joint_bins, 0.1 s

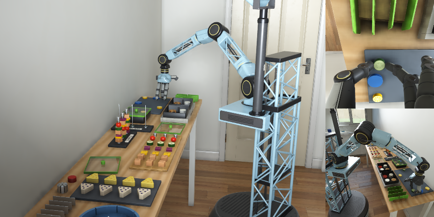R joints 26 50 32 80 -27 58 -104, 839 -77 917, -1 4 -100, -43 90 4, 30, tips 0 -29 175, 30 114 166, 0 25 178, -30 106 170. Torso joints 476. Base. Camera -1099 2315 1688, 61 -75 -27, -77 -63 0

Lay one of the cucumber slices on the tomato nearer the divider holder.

128 127 128 128 129 129 128 25 128 128 128 128 127 128 128 128 128 128 128 128 128 128 128 128
